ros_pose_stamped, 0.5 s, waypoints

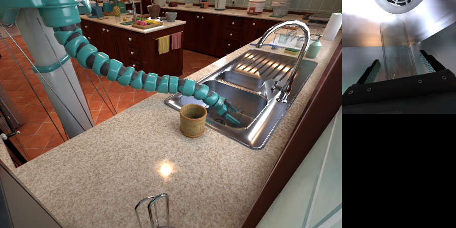R 939 -355 805, 80 -17 -57, 21 98 0, 100. Camera 562 -1084 1397, 3 79 -61, 100 -5 -1
pose: {position: {x: 0.9389, y: -0.3553, z: 0.8049}, orientation: {x: 0.093, y: 0.882, z: -0.049, w: 0.459}}
gripper: {position: 0.0998}

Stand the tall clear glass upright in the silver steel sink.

pose: {position: {x: 0.9383, y: -0.3548, z: 0.8280}, orientation: {x: 0.093, y: 0.882, z: -0.048, w: 0.459}}
